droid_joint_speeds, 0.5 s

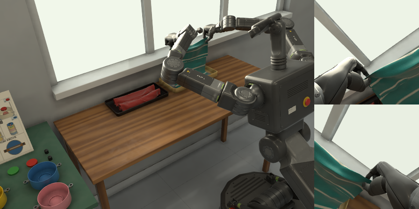R joints 123 33 -93 90 56 -68 65, 686 -125 235, 37 0 -93, 93 0 37, 0, tips 15 41 123, 16 55 124, 7 45 63, -11 43 56, -22 42 51. L joints 122 33 -89 88 55 -70 62, 692 130 250, 37 0 -93, -93 -1 -37, 0, tips 16 -40 123, 16 -55 124, 7 -45 63, -10 -43 56, -22 -42 51. Torso joints 147. Base. Camera -628 1077 937, 71 -44 -55, -56 -83 -6

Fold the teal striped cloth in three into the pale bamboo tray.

[0.06, 0.04, 0.05, 0.08, 0.07, -0.08, -0.02, 1.00, 0.000, 0.000, 0.000, 0.000, 0.000, 0.000, 0.000, 0.000, 0.000, 0.000, 0.000, 0.000, 0.000, 0.000, 0.000, 0.05, 0.05, 0.04, 0.11, 0.03, -0.09, 0.02, 1.00, 0.000, 0.000, 0.000, 0.000, 0.000, 0.000, 0.000, 0.000, 0.000, 0.000, 0.000, 0.000, 0.000, 0.000, 0.000, 0.000, 0.000, 0.000, 0.000]
